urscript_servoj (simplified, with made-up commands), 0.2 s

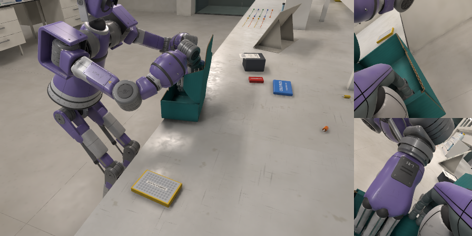R joints 93 13 -53 86 81 -77 -26, 508 95 994, 1 11 -99, 5 99 11, 42, tips 15 19 125, 21 77 125, 4 74 125, -12 75 122. L joints 74 48 -42 115 87 -79 -29, 436 112 940, 1 0 -100, -14 99 0, 22, tips 16 -28 124, 21 -65 125, 5 -65 124, -13 -66 121. Torso joints 413. Base. Camera 807 -912 1479, -31 78 -55, 94 35 -2
right: servoj([1.6146, 0.2315, -0.9217, 1.5083, 1.4055, -1.3518, -0.4597])
right: rq_move(145)
right: set_thumb([0.015, 0.019, 0.125])
right: set_index([0.021, 0.077, 0.125])
right: set_middle([0.004, 0.074, 0.125])
right: set_ring([-0.012, 0.075, 0.122])
left: servoj([1.2910, 0.8382, -0.7349, 2.0090, 1.5189, -1.3845, -0.5122])
left: rq_move(197)
left: set_thumb([0.016, -0.028, 0.124])
left: set_index([0.021, -0.065, 0.125])
left: set_middle([0.005, -0.065, 0.124])
left: set_ring([-0.013, -0.066, 0.121])
set_torso([0.413])
set_base([0.000, 0.000, 0.0000])

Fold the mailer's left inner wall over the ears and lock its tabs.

right: servoj([1.6112, 0.2228, -0.9509, 1.4875, 1.3766, -1.3569, -0.4611])
right: rq_move(140)
right: set_thumb([0.015, 0.019, 0.124])
right: set_index([0.020, 0.079, 0.126])
right: set_ring([-0.013, 0.074, 0.121])
left: servoj([1.2840, 0.8366, -0.7375, 1.9988, 1.5148, -1.3786, -0.5235])
left: rq_move(204)
left: set_thumb([0.016, -0.031, 0.123])
left: set_ring([-0.013, -0.065, 0.121])
set_base([0.000, 0.000, -0.0002])
